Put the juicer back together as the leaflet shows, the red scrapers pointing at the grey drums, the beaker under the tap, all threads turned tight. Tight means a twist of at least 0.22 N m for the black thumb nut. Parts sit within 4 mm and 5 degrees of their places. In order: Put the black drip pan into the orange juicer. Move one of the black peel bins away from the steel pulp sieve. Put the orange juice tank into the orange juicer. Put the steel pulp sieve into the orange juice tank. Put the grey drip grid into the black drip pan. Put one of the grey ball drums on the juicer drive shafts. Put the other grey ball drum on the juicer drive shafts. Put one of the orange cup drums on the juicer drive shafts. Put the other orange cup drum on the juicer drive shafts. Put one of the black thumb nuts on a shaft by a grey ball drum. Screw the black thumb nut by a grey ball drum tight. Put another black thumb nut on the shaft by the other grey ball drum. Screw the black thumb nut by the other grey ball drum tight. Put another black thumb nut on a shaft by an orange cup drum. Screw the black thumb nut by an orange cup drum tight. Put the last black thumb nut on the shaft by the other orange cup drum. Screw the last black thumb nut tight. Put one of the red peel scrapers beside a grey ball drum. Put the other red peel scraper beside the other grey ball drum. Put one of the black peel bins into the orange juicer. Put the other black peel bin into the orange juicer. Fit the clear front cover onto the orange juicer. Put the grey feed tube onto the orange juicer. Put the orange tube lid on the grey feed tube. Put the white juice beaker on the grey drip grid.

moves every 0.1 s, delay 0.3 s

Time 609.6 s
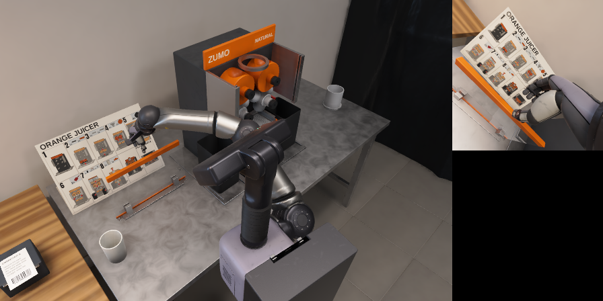C542 R420692467500600500433500574034t512516605i517562605m504562605r489563602e511656438

hold
R502507500
R503518501500501500500
R504534502
R504545502
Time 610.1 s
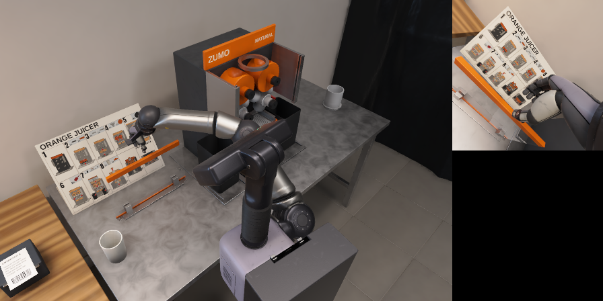C542 R420693467500600500433500574034t512516605i517562605m504562605r489563602e511656438

R503546501501501500500
R502539500
R501528499
R500518499
hold
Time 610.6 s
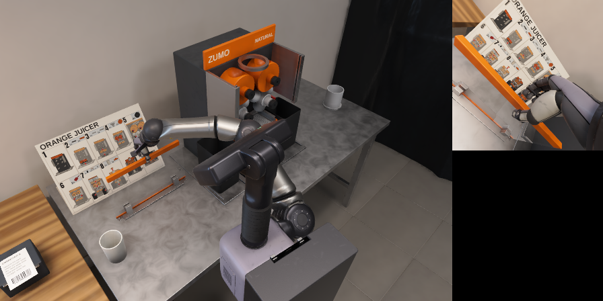C542 R422707468500600500434500575034t512516605i517562605m504562605r489563602e512658441

R500504499
hold
Rt500506500i500496500m500496500r500495500
Rt500507500i500495500m500495500r500494500
Ri500495500m500495500r500494500
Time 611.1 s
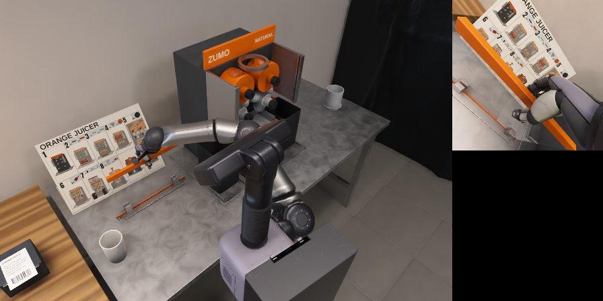C542 R422714468500600501434499575034t512516605i517562605m504562605r489563602e512660442

Rt500505500i500495500m500495500r500494500
Rt500505500i500495500m500495500r500494500
Ri500495500m500495500r500494500
Rt500505500i500495500m500495500r500494500
Rt500505500i500495500m500495500r500494500
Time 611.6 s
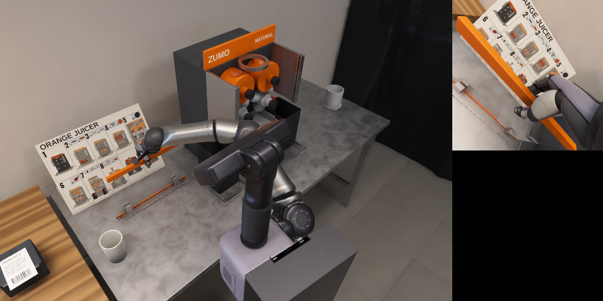C542 R422714468500600501434499575019t513524605i517556605m504556605r489555603e512660442

Rt500505500i500495500m500495500r500494500
Rt500506500i500495500m500494500r500494499
Rt500505500i500495500m500494500
Rt500501500i500494500m500495500r501499499
Rt502518493i500491496m500496497r501496499
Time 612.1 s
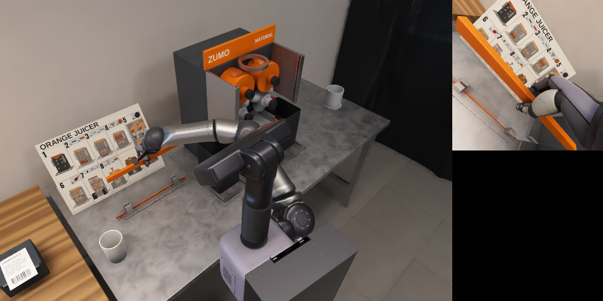C542 R422714468500600501434499575004t513531605i517548606m504548606r489546603e512660442

Rt504534481i499484491m500492494r501495498
R500499499t507543470i498478486m500488492r501494497
R500494498t507540471i498477486r501492496
R501487498t506538473
R501476498
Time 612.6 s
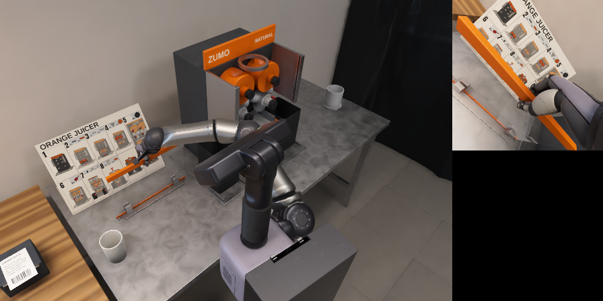C542 R422714468500600501434499575000t513534604i518545605m504545605r489545603e512660442

R501466498m496487492
R501460498
R501460498
R500467498
R501476499
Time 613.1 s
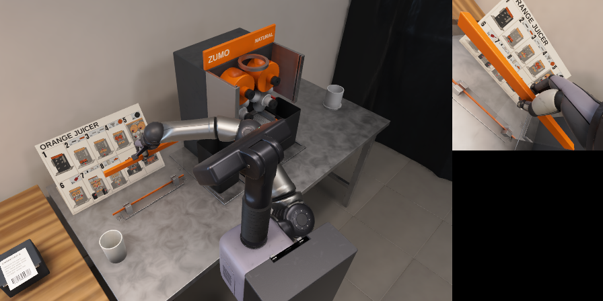C542 R422707468499600501434499575000t513534604i518545605m507545605r489545602e513659441

R500485499
Ri498474485m498488493r501498499
hold
R500497499
Rm501490495
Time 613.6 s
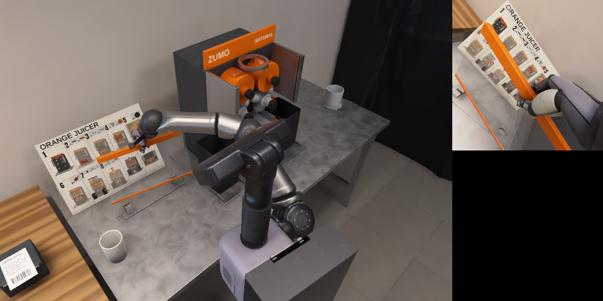C542 R422697468500600501434499575000t515535604i518546605m506544604r489540601e513657439

hold
R501493497499499501500
R503485495499498502500
R507470492498496504500
R513454488498494505500
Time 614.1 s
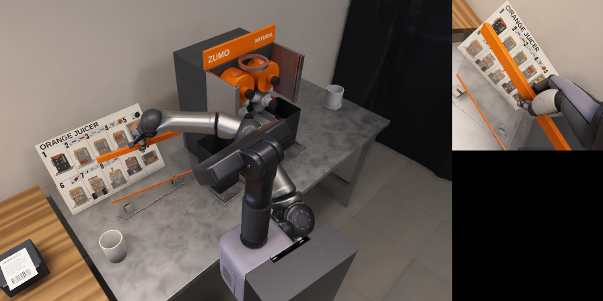C542 R422696468500600501434499575000t515535604i517546605m502543604r490541601e512657439

R519442486497493505500e523483496
R524435485497492505500e525482494
R528434486498492504500t503537474i498474484m502490494r500498500
R533434488499492504500
R536436489501493503500
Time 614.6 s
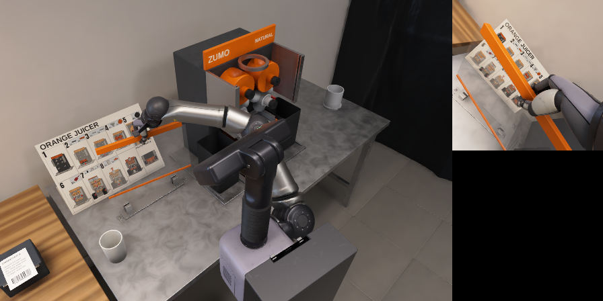C542 R425682465494600497429498571000t515535604i517546605m503543604r490541601e518653439

R539437490503494502500t503537474r501496499
R541439491504495502500
R541442492506495502500
R536450493506496501500
R528460495506498501500
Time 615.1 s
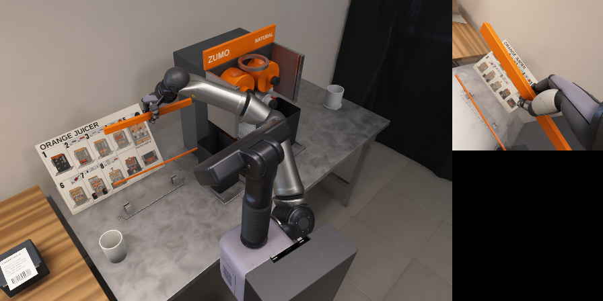C542 R439656460490599497423494563000t514535604i517546605m502543604r490541602e528647436

R517474497
R508485498
R503493498501500500500
Rt502537475i498473484
hold
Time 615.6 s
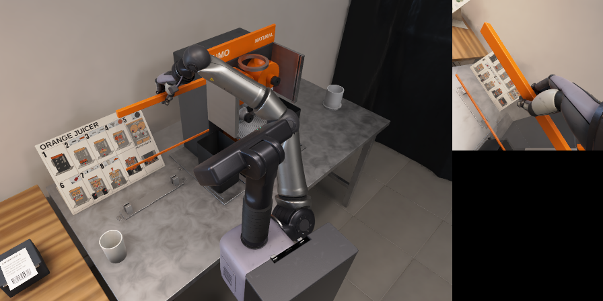C542 R451639459488599504421488560000t514535604i517546605m502543604r490541602e535642433

R500499499
R500499499
R500496499e501496499
R500491499e500491498
R500485498e500485498
R500478498e499480499
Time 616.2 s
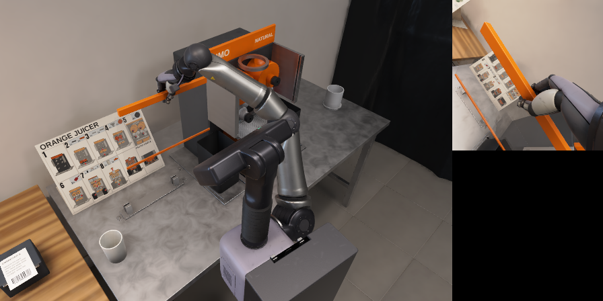C542 R452639459488599505421488560000t514535604i517546605m502543604r490541602e535642432

R500473498e498475499
R500467499t501537475i498473483m502489493r500496498e496472498
R500465499e495471497
R499467499e496471498
R499469498m500491495e498472499
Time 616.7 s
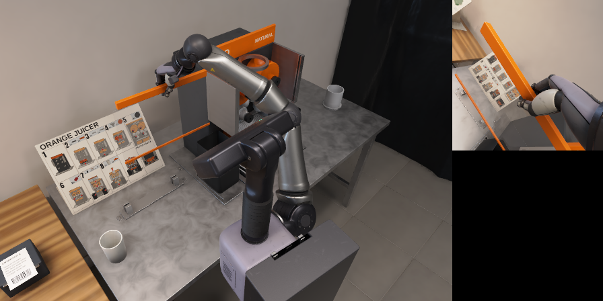C542 R452631459488599505421488560000t514535604i517546605m502543604r490541602e535636432

R499471498e499472499
R500472498e500473500
R500473498e501473500
R500471498e500473500
R500470499e499472500
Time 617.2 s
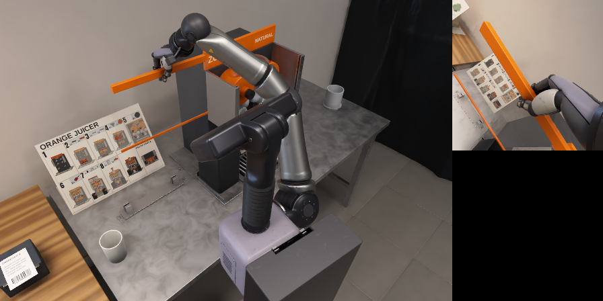C542 R451619459488599505421488560000t514535604i518546605m505544605r489540602e534625431

R500470499e500472500
R500471499e500472500
R500471498e500472499
R500472498e500473500
R500471498e500473500
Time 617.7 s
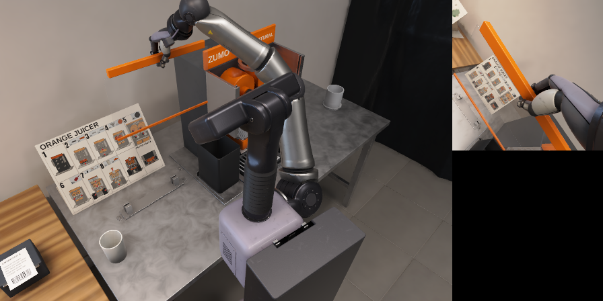C542 R452608459488599505421488560000t514535604i518546605m505544605r489540602e534614431

R500472498t500537475e500473500
R500471499e499473499
R500472499e500473500
R500472498e500472500
R500471498e500472500
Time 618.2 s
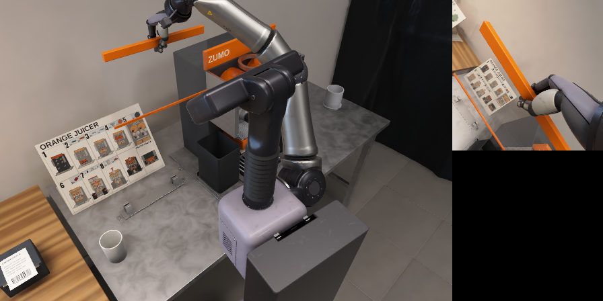C542 R452597459488599505421488560000t514535604i518546605m505544605r489541602e534603431

R500472498e500472500
R500474498e502473501
R500480498e504476502
R500487499e504484503
R500493499
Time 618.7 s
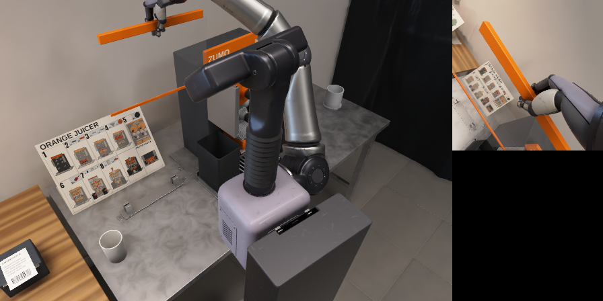C542 R452586459488599505421488560000t514535604i518546605m505544605r489541602e534591431

hold
hold
hold
Rt500536475r501495498
hold
hold
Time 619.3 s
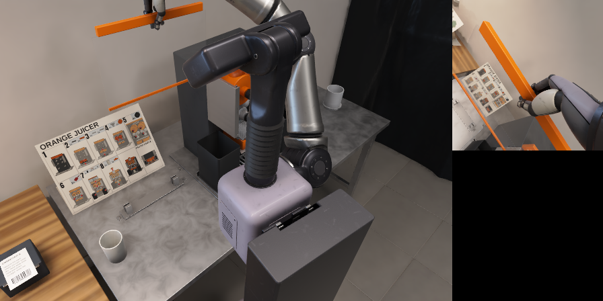C542 R452582459488599505421488560000t514535604i518546605m505544605r489541602e535585432

Rr501497498 B500495500
B500486500
B501475500
Rt499536476r502494497 B501465499
B501456499
B501449499
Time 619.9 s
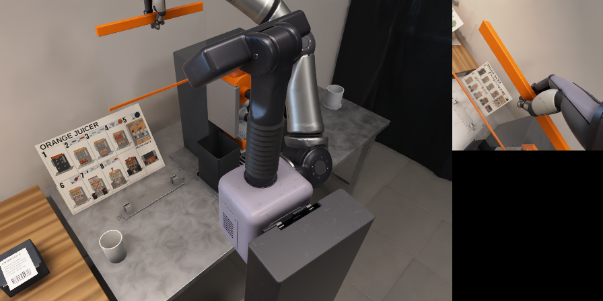C542 R452582459489599505421488560000t514535604i518546605m505544605r489541602e537585433

B502442499
B502437498
B502434498
B502432499
B502431499
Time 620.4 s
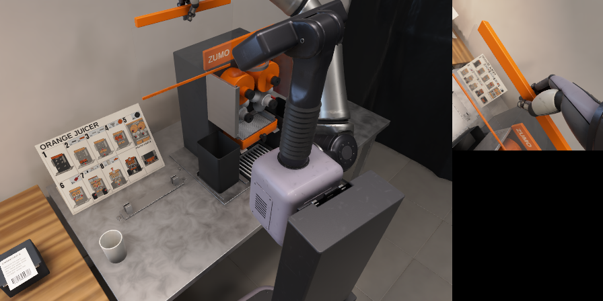C542 R474582474488599505421488560000t513535604i518546605m505544605r490541602e558585447

B501433499
B501436499
B502440499
B502446499
B501454499
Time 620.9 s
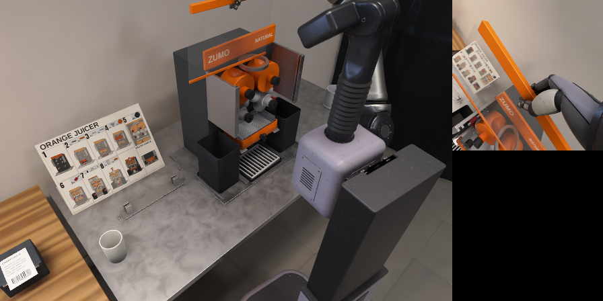C542 R505582495488599505421488560000t513535604i518546605m505544605r490541602e589585467

B501462499
B501471499
B500481499
B500491500
hold
